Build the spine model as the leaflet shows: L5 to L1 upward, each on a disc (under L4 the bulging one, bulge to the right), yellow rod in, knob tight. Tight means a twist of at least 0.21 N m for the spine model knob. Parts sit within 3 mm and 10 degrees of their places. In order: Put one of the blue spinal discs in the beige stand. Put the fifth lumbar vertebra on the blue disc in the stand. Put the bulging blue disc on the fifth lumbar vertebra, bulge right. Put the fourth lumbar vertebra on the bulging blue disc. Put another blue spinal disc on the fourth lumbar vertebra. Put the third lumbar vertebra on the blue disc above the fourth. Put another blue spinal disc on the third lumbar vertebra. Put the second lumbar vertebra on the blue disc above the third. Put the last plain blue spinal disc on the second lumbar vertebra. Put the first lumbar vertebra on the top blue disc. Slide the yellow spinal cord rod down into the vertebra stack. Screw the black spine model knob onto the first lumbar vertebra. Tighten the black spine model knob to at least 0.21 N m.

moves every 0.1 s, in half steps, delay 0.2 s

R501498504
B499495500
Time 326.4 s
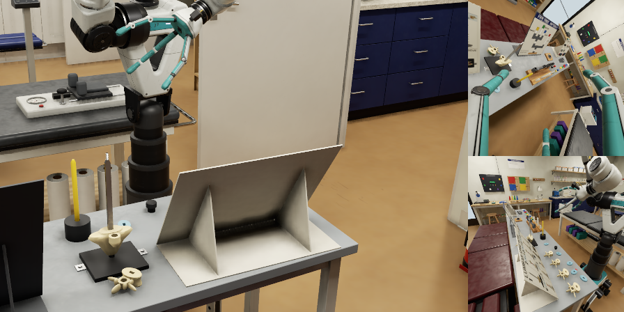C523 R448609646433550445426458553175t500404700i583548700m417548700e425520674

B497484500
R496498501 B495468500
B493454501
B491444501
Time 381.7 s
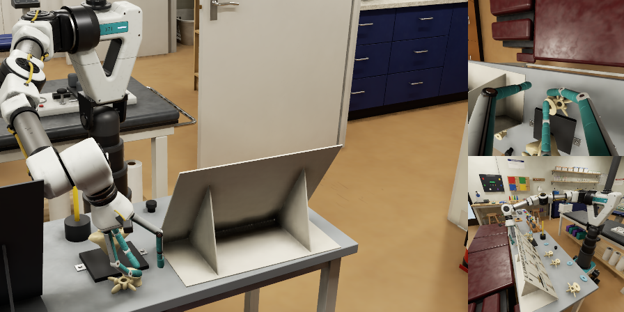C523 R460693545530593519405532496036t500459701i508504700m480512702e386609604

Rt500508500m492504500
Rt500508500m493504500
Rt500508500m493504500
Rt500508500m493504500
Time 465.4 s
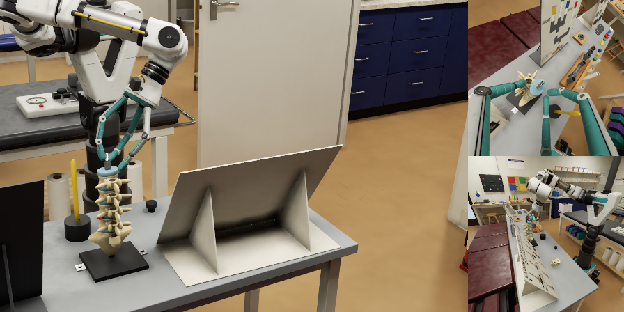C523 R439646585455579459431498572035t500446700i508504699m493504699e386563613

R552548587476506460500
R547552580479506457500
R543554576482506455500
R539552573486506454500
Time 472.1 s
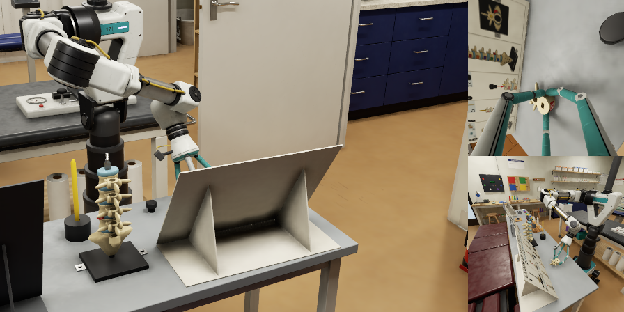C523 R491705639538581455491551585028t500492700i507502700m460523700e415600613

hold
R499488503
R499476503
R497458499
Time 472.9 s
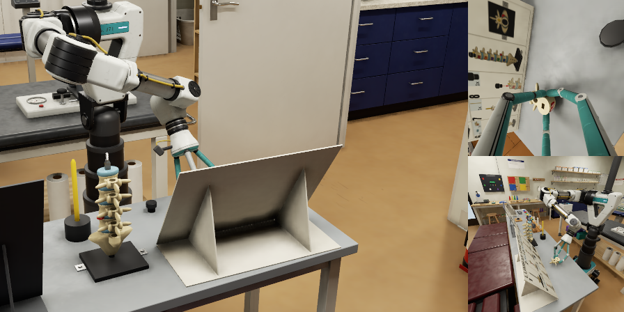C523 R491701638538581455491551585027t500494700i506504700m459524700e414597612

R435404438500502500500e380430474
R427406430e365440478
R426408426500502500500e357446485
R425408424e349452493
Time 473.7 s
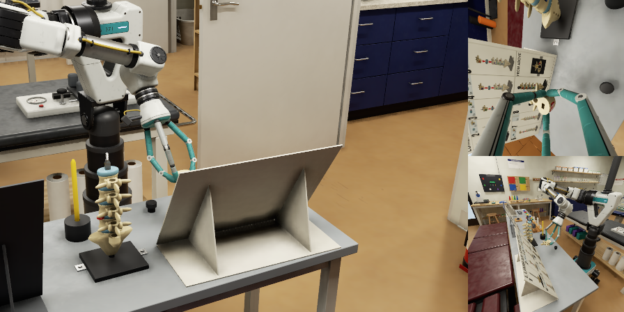C523 R472672619537581455493551586027t500494700i506504700m460524700e378577607

R439394432498502501500
R439394432
R436396431500504500500e381504532
R434398429e388512533
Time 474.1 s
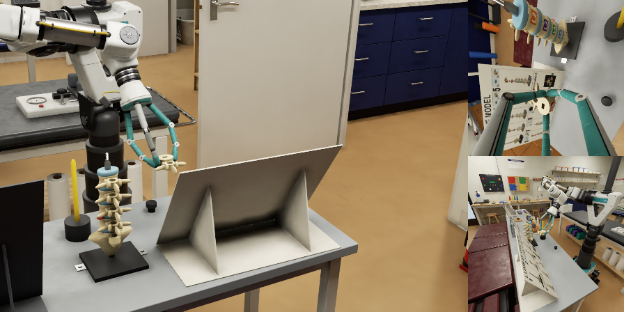C523 R461657607536581454494551586027t500494700i506504700m460524700e356573609

R433402428e397516534
R433414428e407524532
R434430429e417528530
R441452437
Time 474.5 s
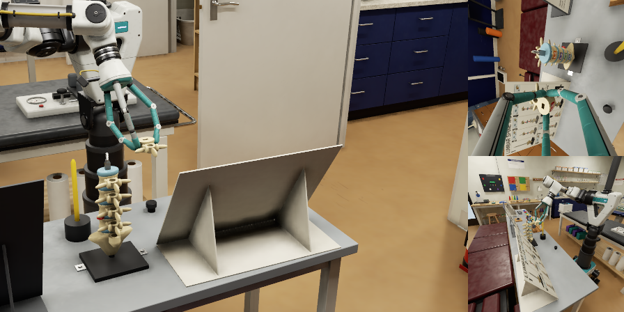C523 R451641595536581453495551586027t500494700i506504700m460524700e338574614

R452470448
R468484468
R483492485498502501500
hold
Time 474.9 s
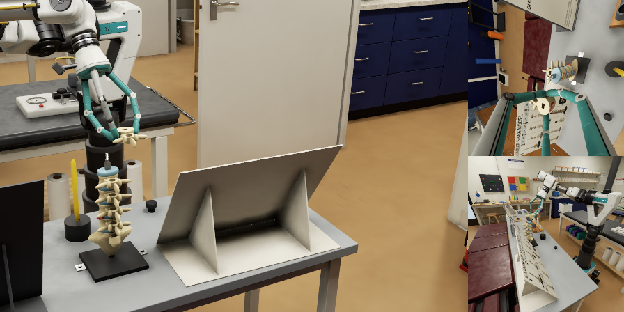C523 R441632585536581454495551586027t500494700i506504700m460524700e327578618

hold
hold
R490498487501500502500
R479498469503498501500
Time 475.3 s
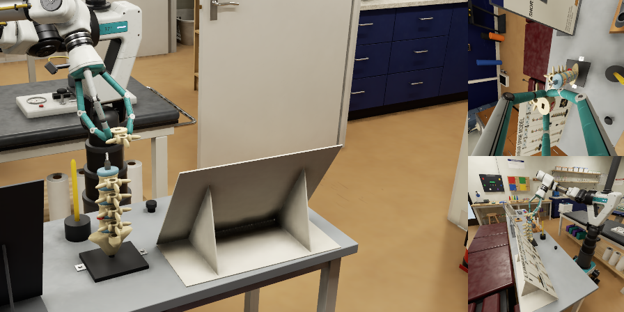C523 R439632582535581453496552586027t500494700i506504700m460524700e326579619

R473500459503498503500
R474504461
R483506472503498501500
R489508483501498502500
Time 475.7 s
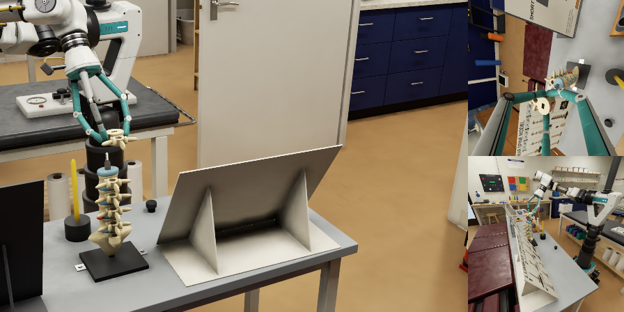C523 R436632578535582454495550586027t500494700i506504700m460524700e323581620

R494510491
R497512499
R501512502
R501512504
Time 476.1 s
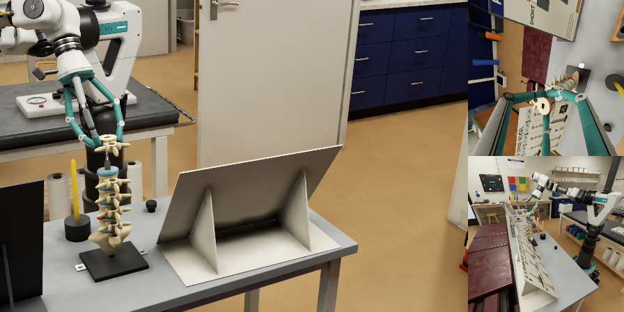C523 R434634574534583455493550587027t500494700i506504700m460524700e322583620

R501510504
R500512504
R499516503
R499520503
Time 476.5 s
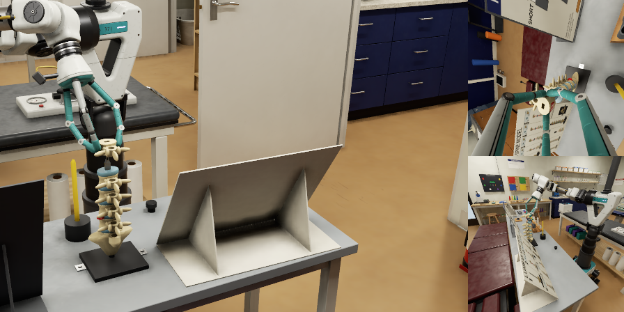C523 R434636574534582455493550586027t500494700i506504700m459524700e322584620

R501522502
R501524504
R501524504
R501526504
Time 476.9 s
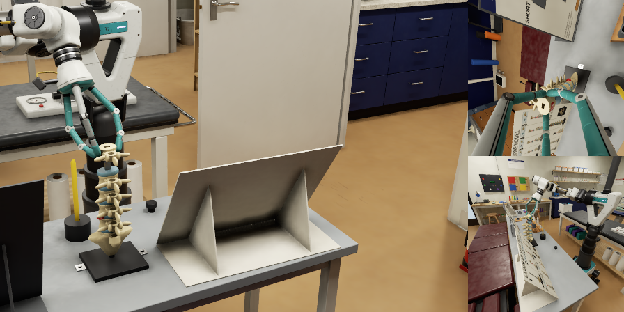C523 R434639574534583455493550586027t500494700i506504700m460524700e322585620

R501530502t500499500i500500499
R501534502
hold
R500508504i496500498
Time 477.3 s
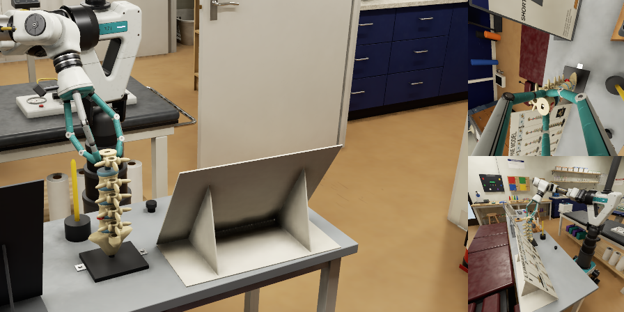C523 R434643574535583455493550587027t500494700i506503700m459524700e322586619

Rt500502499i494500498e497496503
Rt500504498i492501498
hold
hold
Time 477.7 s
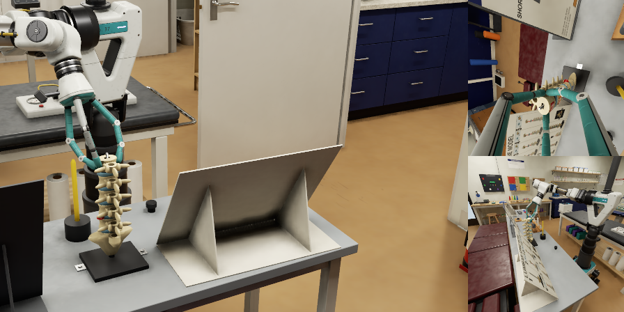C523 R434646574534583455493550587028t500492700i507503699m460523700e322587619

hold
Rt500497501i500499500m488507500
Rt500495501i500499500m487508500
Rt500493502m487508500
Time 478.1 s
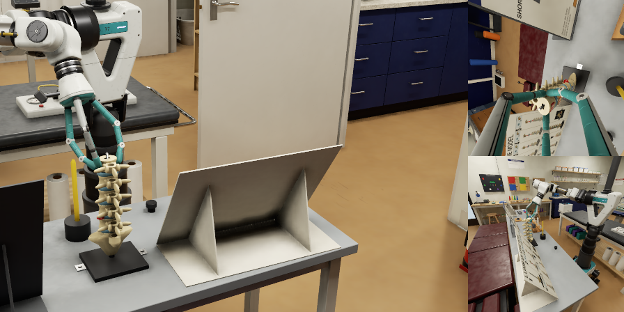C523 R434646574534583455493550586028t500493699i507504699m460524700e322586620

Rt500498501i500501500m487508499
Rt500502500i500501500m489506499
Rt500504499
Rm495503500
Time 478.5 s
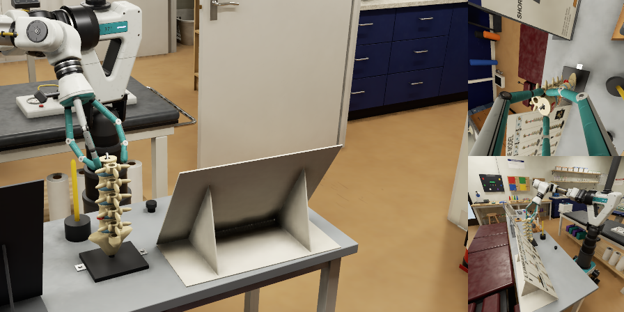C523 R434646574534583455493550586043t500487701i507503699m445532700e322586620

Rm496502501
hold
hold
hold
R496492500t500483500i515509500m540477500
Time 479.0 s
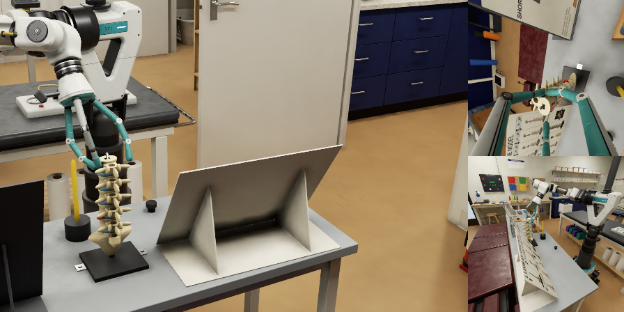C523 R434646574534582455493550586049t500491700i507503699m434538700e322585620

R491486499501498502500m543475499
R483476507498482512500m536479498
R476470520494464524500i504503500m520488497
R470466527491448536500m524487496
R466468533490436540500m528486495
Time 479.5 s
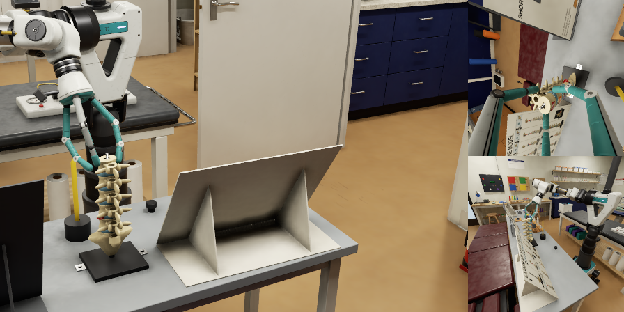C523 R434645574534583456491549586051t500475700i521512699m459523702e321586620

R472474533491430542500m520487496
R477480535493428543500m503498500
R482482535493426542500m494503502
R482486535495426541500m491505502e504484500
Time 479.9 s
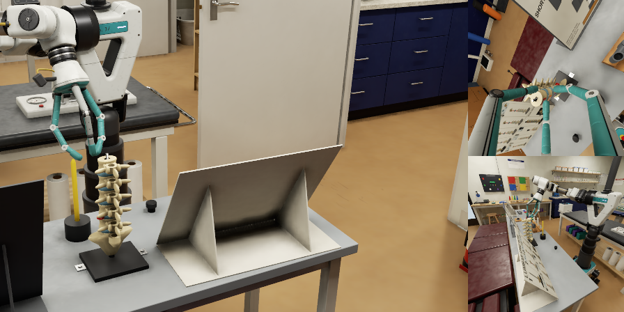C523 R428640579530588463451547573031t500474700i522513699m487507697e320585621

R482490535496424538500
R482494535498424537500
R483496534499422535500
R483496533499422535500
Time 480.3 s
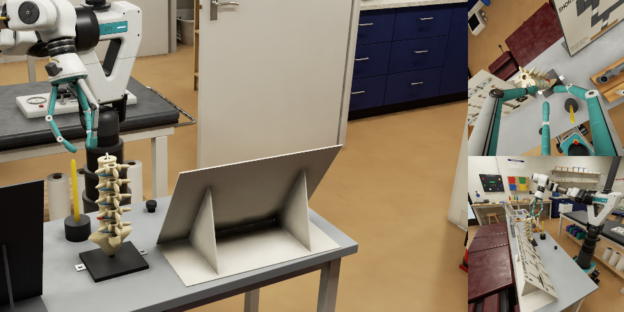C523 R425639584524592470421537549037t500474700i522513699m479512699e321583621

R485498532502420532500
R483498533501420530500
R483500533505420528500
R483504533506420526500e506498498
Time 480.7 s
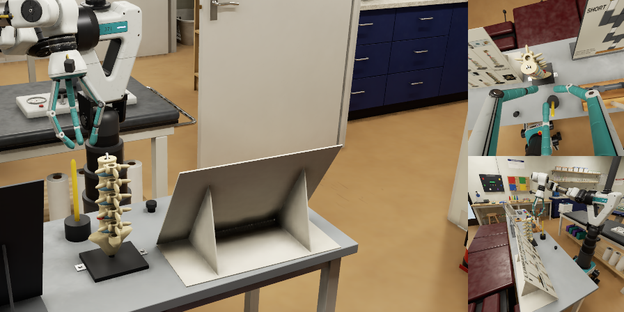C523 R422639590517596478403520511038t500474700i522513699m479512699e323582620

R483506533508420525500e506496498
R483510533507420523500
R482514535508418520500
R482520535510418520500
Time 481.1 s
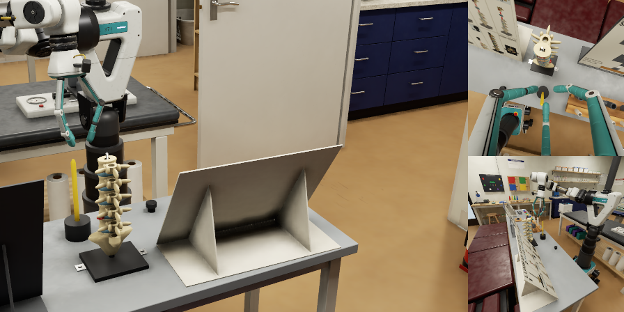C523 R419640595511598486405506468038t500474700i522513699m479512699e324581619

R482528535513418516500
R482536535513422516500
R486544529511442511500
R489546521507464506500e494514500
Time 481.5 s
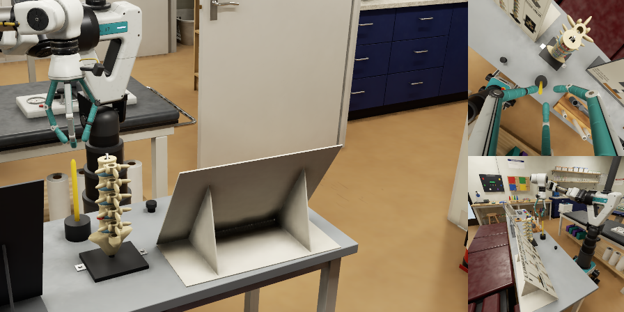C523 R415643600504600495428499431038t500474700i522513699m479512699e326582618

R494534513
hold
hold
hold
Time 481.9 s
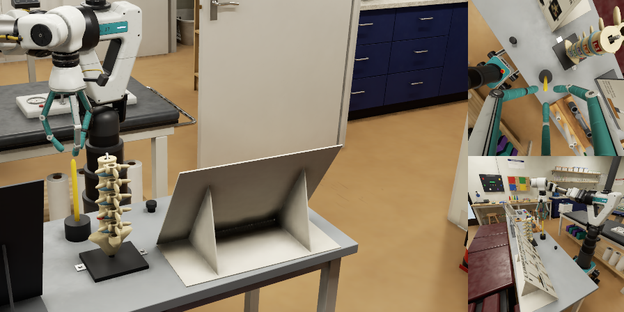C523 R413650604500600500448500415038t500474700i522513699m479512699e326584618

hold
R501512504
R501524504
R501536504
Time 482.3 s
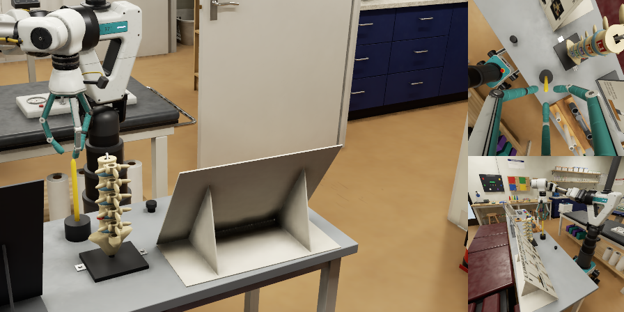C523 R413651604500600500449500414038t500474700i522513699m479512699e326584618

R501536504500498500500
R501530504
R501522502
hold
